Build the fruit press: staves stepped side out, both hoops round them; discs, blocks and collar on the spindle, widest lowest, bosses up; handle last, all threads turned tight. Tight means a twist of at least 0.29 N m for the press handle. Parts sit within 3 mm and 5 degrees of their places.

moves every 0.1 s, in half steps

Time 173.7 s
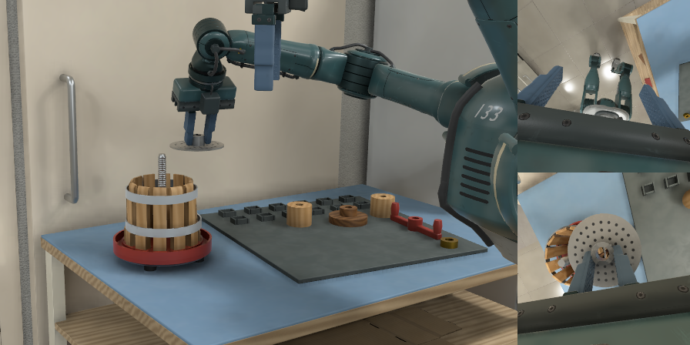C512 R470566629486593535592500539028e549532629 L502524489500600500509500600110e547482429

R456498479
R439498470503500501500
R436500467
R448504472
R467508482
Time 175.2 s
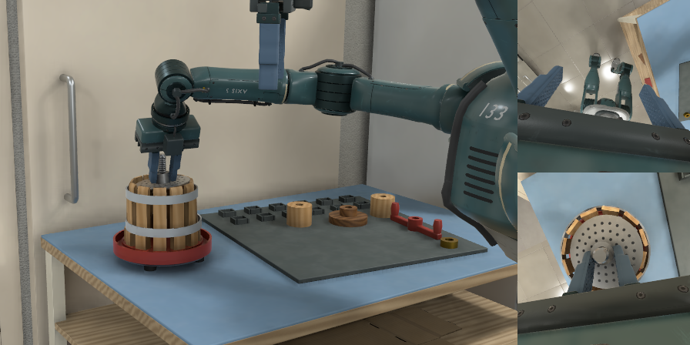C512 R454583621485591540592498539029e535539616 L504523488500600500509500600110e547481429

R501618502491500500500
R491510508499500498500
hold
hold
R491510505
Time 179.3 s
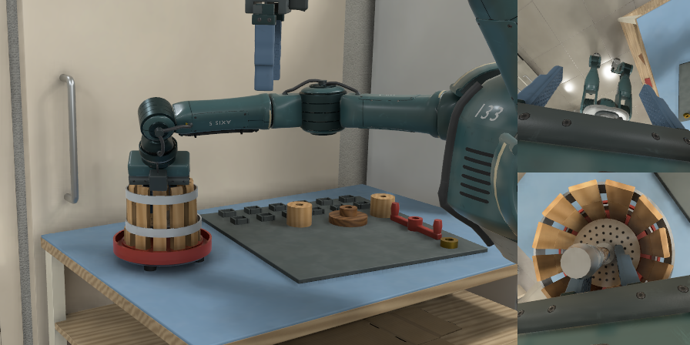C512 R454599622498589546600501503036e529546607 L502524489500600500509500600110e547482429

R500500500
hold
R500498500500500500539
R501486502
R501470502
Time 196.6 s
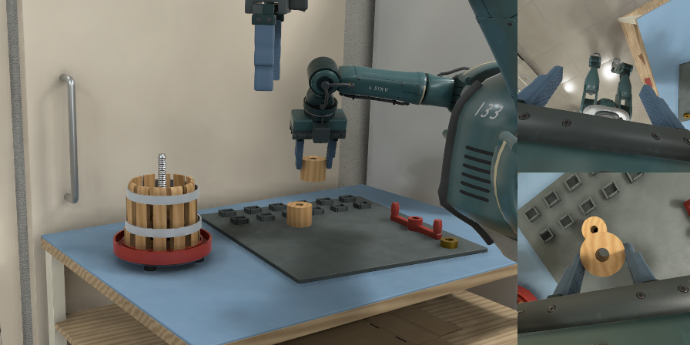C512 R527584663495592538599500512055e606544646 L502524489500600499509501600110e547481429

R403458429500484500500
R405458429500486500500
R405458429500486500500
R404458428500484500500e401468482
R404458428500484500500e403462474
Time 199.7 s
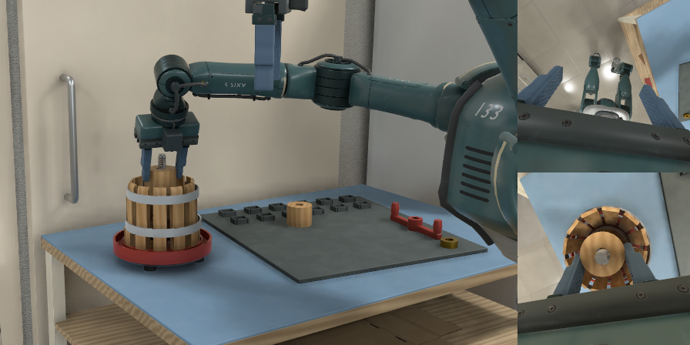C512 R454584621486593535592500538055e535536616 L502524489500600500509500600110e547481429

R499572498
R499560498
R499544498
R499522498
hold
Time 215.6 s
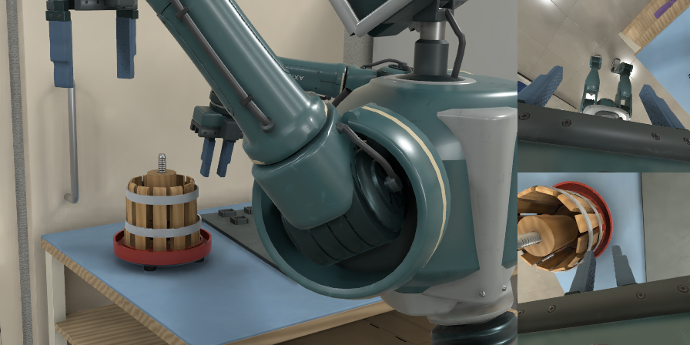C512 R478580623483598510590511543025e562537607 L452524486500600499543500590110e473481415

R462492498480562477500
R461500497481556479500
R469504497486544483500
R481502499492526491500
hold
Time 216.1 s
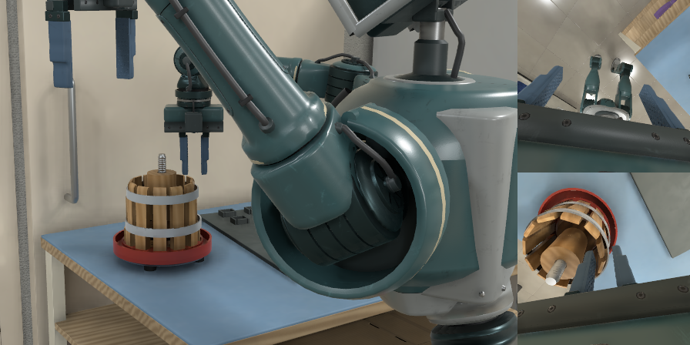C512 R470580622501600500600499504025e541535602 L451524486500600499543500590110e473481415

R500500500
hold
R500502500
R499514498501502502500
R498526497
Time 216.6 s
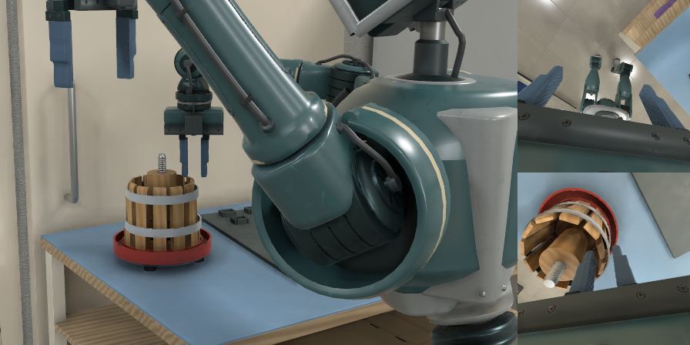C512 R470582622500600500600500503025e541536602 L452524486500600500543500590110e473481415

R499532498
R500534500498500501500
R500530500
R500524500
R500514500
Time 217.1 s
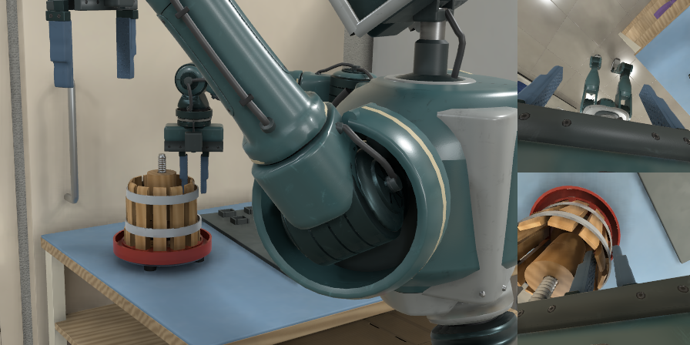C512 R470590622499600500600501503025e542539603 L451524486500600500543500590110e473481415

hold
hold
R500500500500500500490
hold
hold
hold
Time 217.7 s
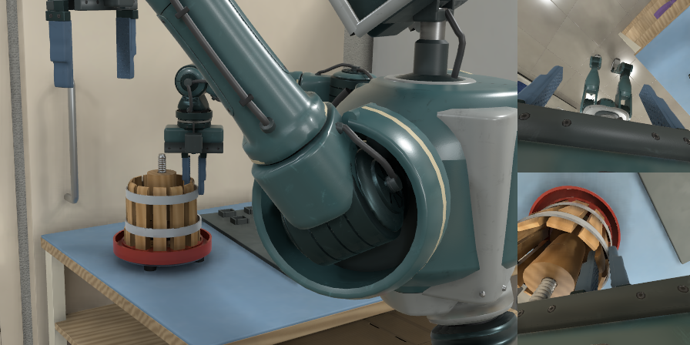C512 R470590622499600500600501503016e542539603 L451524486500600500543500590110e473481415

R500498500500500500493
hold
R500500500
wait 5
R500502500500500500497
R500504500
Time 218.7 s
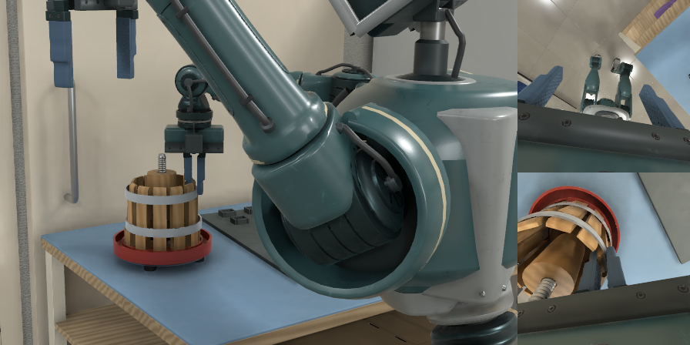C512 R470590622500600500600500503010e542539603 L452524486500600500543500590110e473481415

R500506500
R500508500
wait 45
R500504500500500500503
R498502501500500500514
R498500501
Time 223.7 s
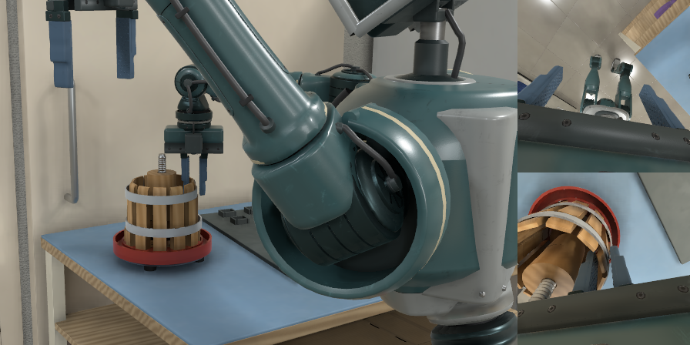C512 R470590622500600500600500503023e542539603 L451524486500600499543500590110e473482415

hold
hold
R500496500
R500478500
R500456500501498502500
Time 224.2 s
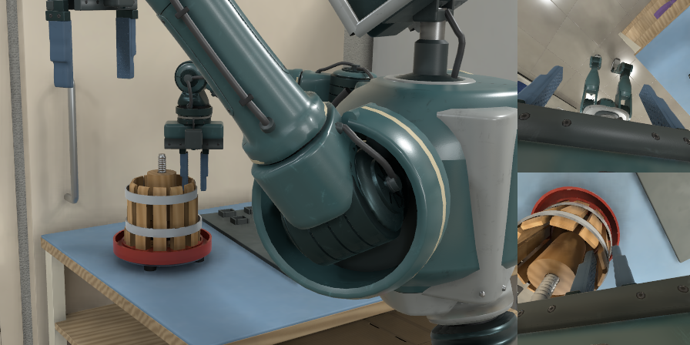C512 R470587622499600500600501503024e542539603 L451524486500600499543500590110e473481415

R507452501505488504500
R519462501509476509476
R533478502513460515500
R540494503518446520500
R538510502521438520500
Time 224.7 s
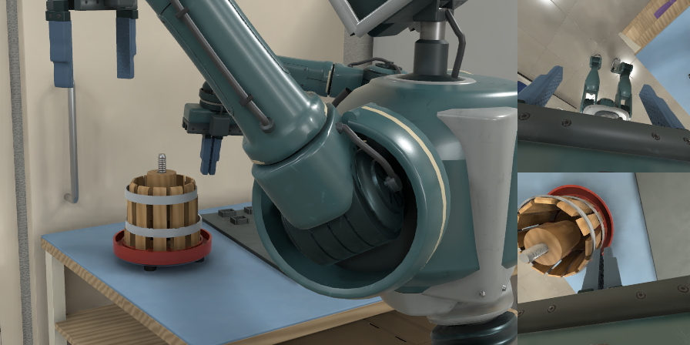C512 R477580622484598510592511538000e556537606 L452524486500600500543500590110e473482415

R528520500522438522500
R519534501520438523500
R513544502520438523500
R507548501520438523500
R506548499522438522500
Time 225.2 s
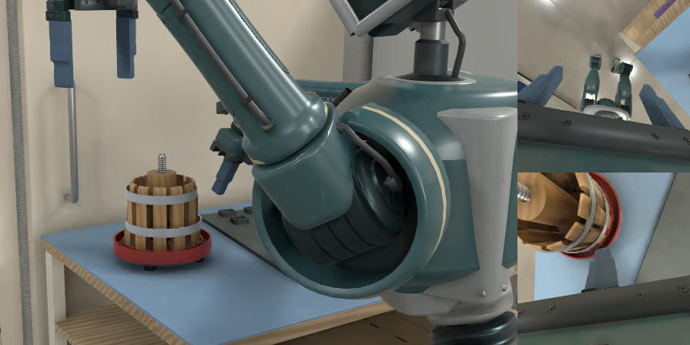C512 R481591623456589512552514584000e577543607 L451524486500600500543500590110e473482415

R502548499521440520500
R497550499519444521500
R488552502517450518500
R481552504516456516500e493504504
R480544502512464514500
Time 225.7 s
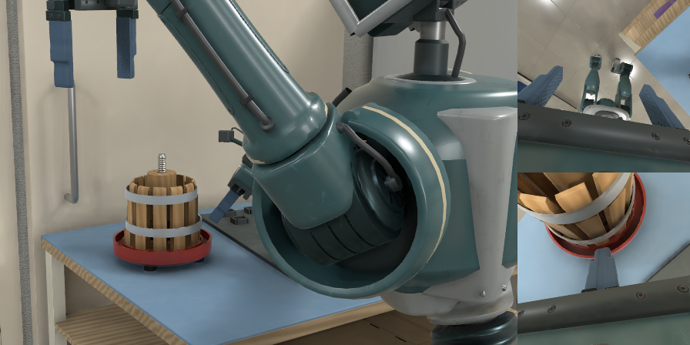C512 R478604623438579501506503600000e584545605 L451524486500600500543500590110e473481415

R485534502510474510500
R491520500506486506500
R496506500
hold
hold
R498506497497500499500
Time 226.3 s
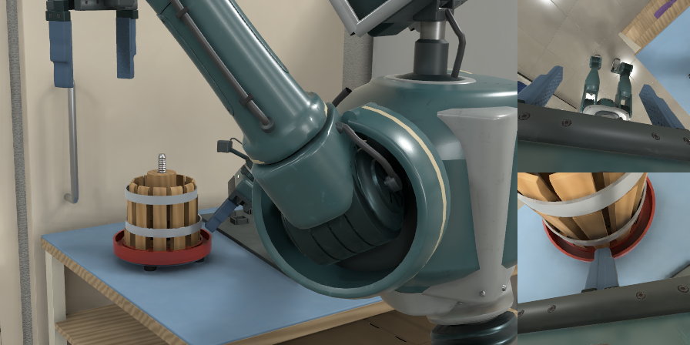C512 R476608623435576498497499600000e582547606 L451524486500600500543500590110e473481415

R496510493496500500500
R493508495
R493504499
R496498500
R497494499
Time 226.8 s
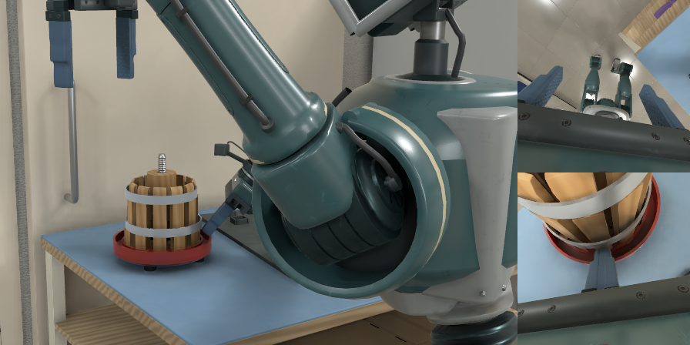C512 R475609623435576497497501600000e580547606 L451524486500600500543500590110e473481415

R499492498
R500492500
R498496501
hold
R497500499
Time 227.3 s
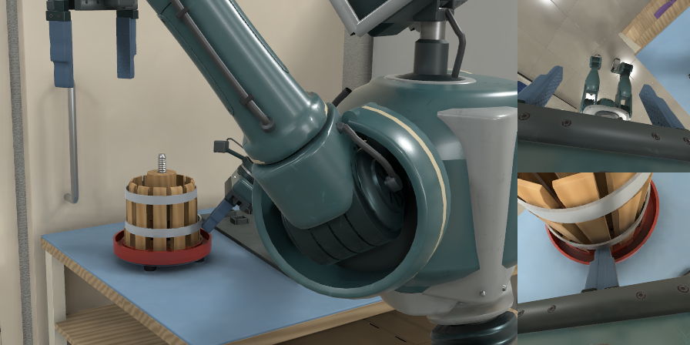C512 R475608622435576497497501600000e580547606 L452524486500600499543500590110e473481415

R497502499
R500506500
R503508501
R509506500
R513504499
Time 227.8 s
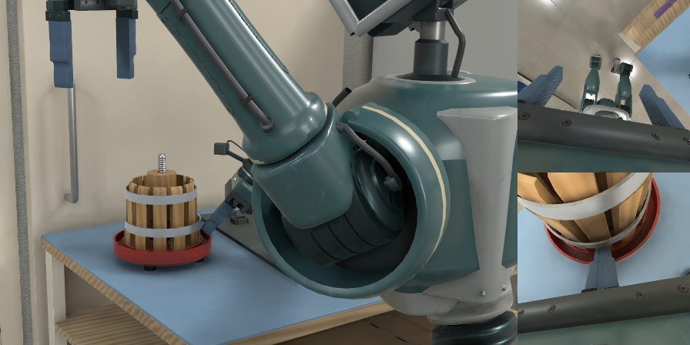C512 R475609622435576497497501600000e581547606 L451524486500600499543500590110e473481415

R510502501
hold
R500500500
hold
R504496500
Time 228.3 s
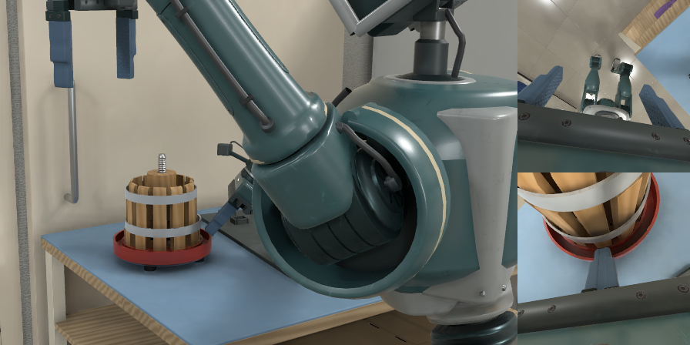C512 R476609622435576497497501600000e582547606 L451524486500600500543500590110e473481415

R519484501
R540472503500502500500
R568474507498506497500
R592484513497512495500
R609496514498516492500
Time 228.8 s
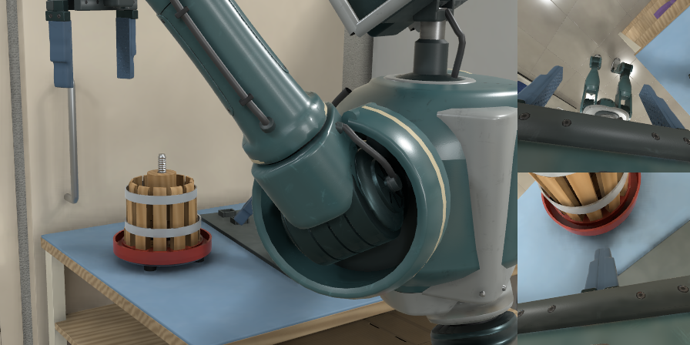C512 R494604625437578500503502600000e595544602 L451524486500600499543500590110e473481415

R620504517497518490540
R623506518497520490540
R623506518497520490540e579486449
R623506518497520490540e571490446
R623506518497522490540
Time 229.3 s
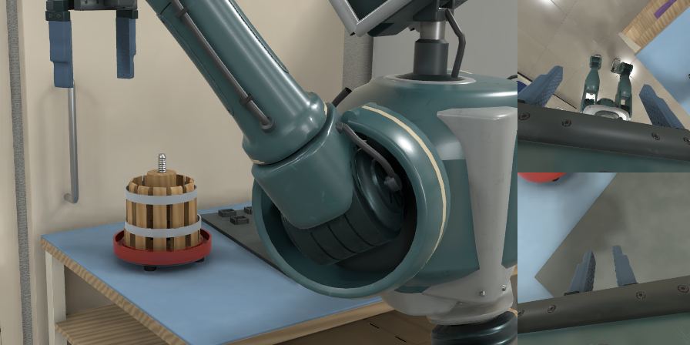C512 R527605630445583510523504597031e618540589 L452523486500600500543500590110e473481415

R620506517496520489500
R623506518496520489500
R623506518497520490500e547486441
R624506517499522489500e543494442
R623506518499520489500
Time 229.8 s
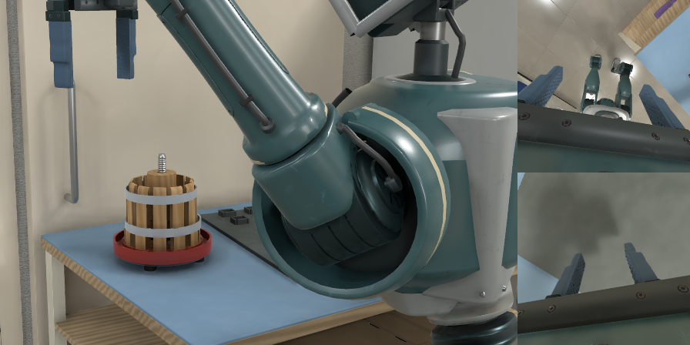C512 R561607634456588518542503591058e631536573 L452524486500600499543500590110e473482415

R625506519496520489500
R623506518496520489500
R622506516497520490500e520494461
R614506514497520490500e516502468
R596508512498516492500e511500475
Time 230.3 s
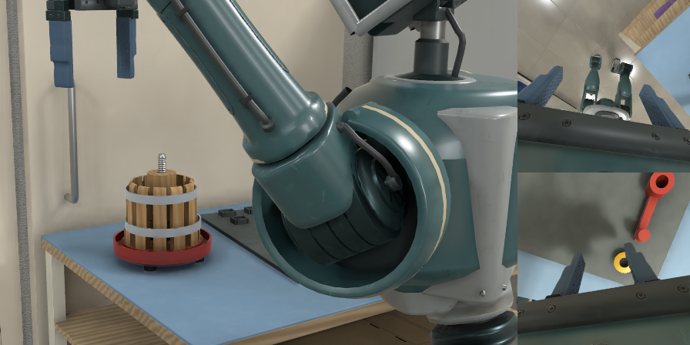C512 R593609639468592522558501582058e638534562 L452524486500600500543500590110e473481415

R558518509499510494500e504502491
R525526504
R505518502
R500506500
hold
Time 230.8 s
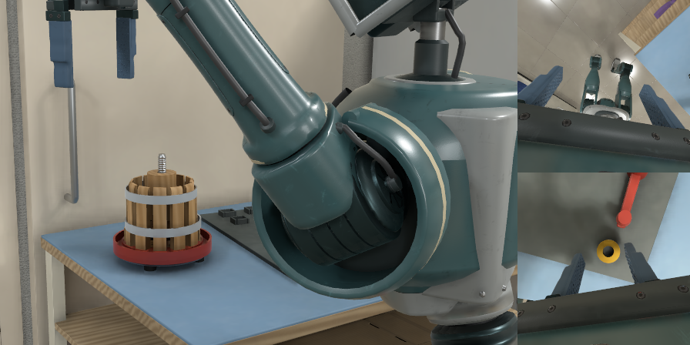C512 R599612640470593522560501580058e638535561 L452524486500600500543500590110e473482415

hold
R505516504502500499500
R508530507
R506534506
R501528502500500500460
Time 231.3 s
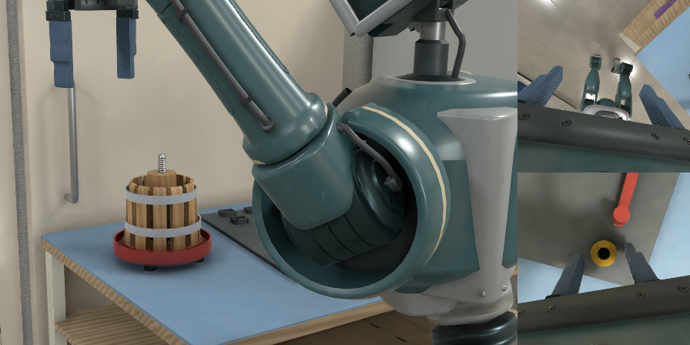C512 R600618641470593523560500580058e637537563 L452524486500600499543500590110e473482415

R500516500500500500460
R500504500500500500460
R500502500502500499460
R500502500502500499463
R500502500500500500500
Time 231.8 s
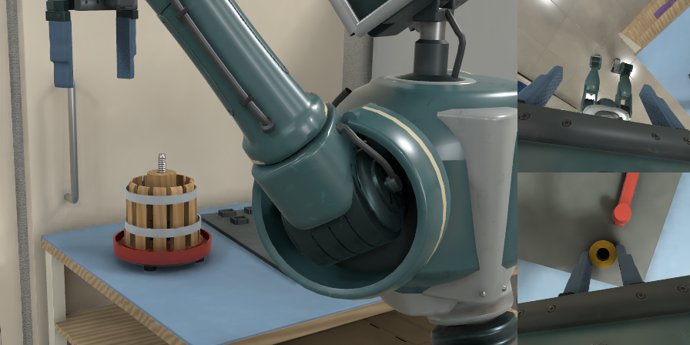C512 R600619641470593523560499580035e637538563 L451524486500600500543500590110e473481415

R500498500
R498476501
R488452500
R458440494
R423440490e494472506
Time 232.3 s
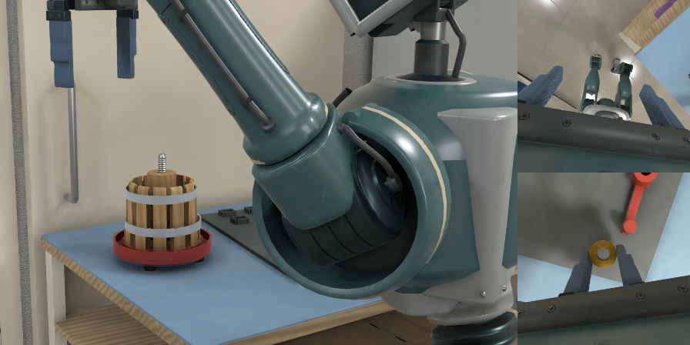C512 R593609640471593523560499580035e637533563 L452523486500600499543500590110e473482415

R401450487
R388458485
R386462484
R381460484501500502500e470488544
R382462486e467498548
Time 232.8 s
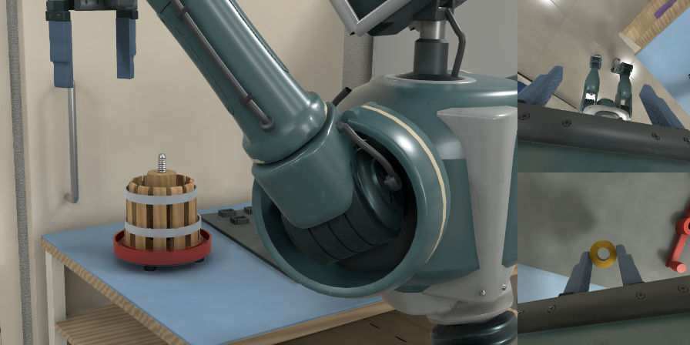C512 R563598636471593523560499580035e631527571 L451524486500600499543500590110e473481415

R384462485e461504554
R384462485e454514560
R382460486
R384462485
R384462485
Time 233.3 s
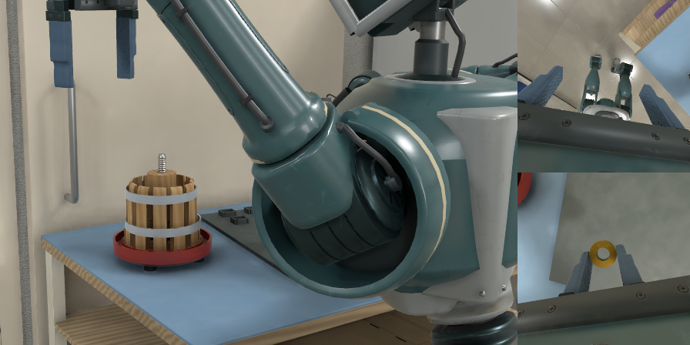C512 R531587631471593523560499580035e618531587 L451524486500600499543500590110e473481415

R384462485
R381460484
R384462485
R384462485
R381460484
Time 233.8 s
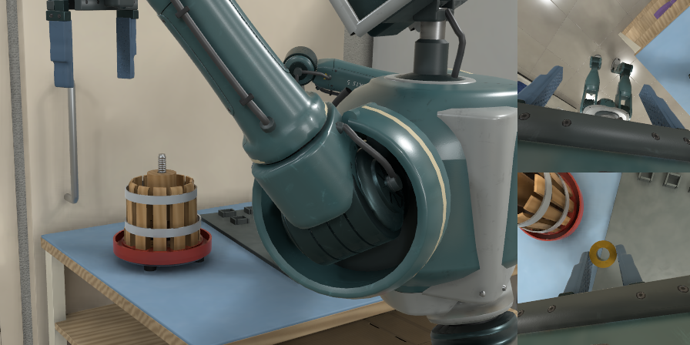C512 R500577627471593522560500580035e591544604 L452524486500600499543501590110e473481415

R381460484e368528526
R385462482
R387462483503500501500
R403474486
R421484490
